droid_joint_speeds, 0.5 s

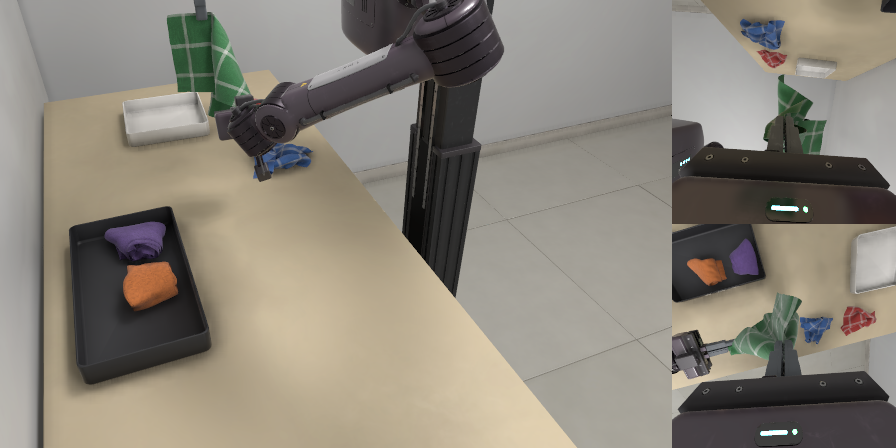R joints 145 12 -121 100 -70 49 -2, 441 -57 463, -1 -7 -100, -15 -99 8, 2. L joints 97 66 -126 112 -8 47 59, 408 85 304, -13 -94 -31, 99 -12 -5, 2. Torso joints 851. Base. Camera 620 1109 803, -30 -75 -60, -93 37 0

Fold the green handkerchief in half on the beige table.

[-0.05, -0.08, -0.05, 0.01, -0.08, -0.03, 0.12, 0.97, 0.64, 0.03, 0.12, 0.23, -0.85, -0.27, 0.19, 0.97, -0.003, 0.000, 0.000, 0.000]
